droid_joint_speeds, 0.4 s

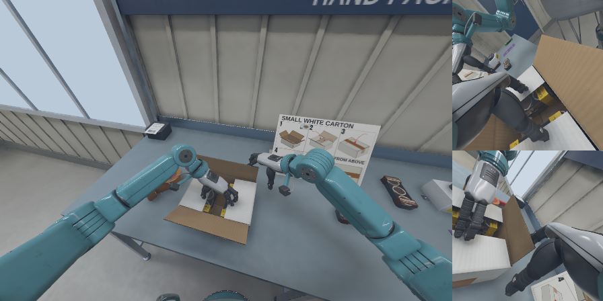R joints 31 34 -34 116 38 -67 11, 485 -127 170, 17 12 -98, 80 56 21, 96, tips 15 -12 123, 22 102 125, 4 106 125. L joints 48 20 -52 89 76 -80 -53, 417 30 109, 0 -2 -100, 22 98 -2, 96, tips 16 8 123, 21 -101 126, 4 -107 125. Torso joints 406. Base. Head 0 42. Camera 122 0 619, 74 0 -67, 0 -100 0

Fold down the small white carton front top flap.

[-0.18, 0.17, -0.02, 0.20, 0.19, 0.15, -0.20, 0.00, 0.000, 0.000, 0.000, -0.001, 0.003, -0.002, 0.000, 0.000, 0.000, 0.00, 0.00, 0.00, 0.00, 0.00, 0.00, 0.00, 0.00, 0.000, 0.000, 0.000, 0.000, 0.000, 0.000, -0.001, 0.002, 0.001, 0.000, 0.000, 0.000, 0.000, 0.00, 0.00]
